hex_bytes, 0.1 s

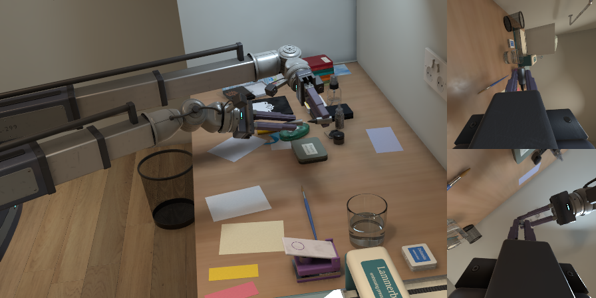R 86 595 1194, 92 30 24, 3 -67 74, 11. L 166 595 1199, 23 30 -93, -1 -95 -31, 16. Camera 769, -6 48 88, 99 12 0

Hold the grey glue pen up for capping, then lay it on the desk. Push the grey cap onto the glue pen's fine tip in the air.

7F280082F800800800FFF800800800800800800FFF
